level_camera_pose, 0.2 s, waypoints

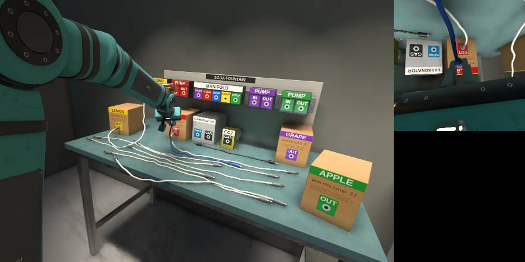R -106 273 939, 10 63 77, -99 12 3, 13. Base. Camera 1198, 2 31 95, 100 -6 0
R473568485510563577401512503013 B500500500

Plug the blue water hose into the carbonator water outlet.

R480573490524563574403516518000
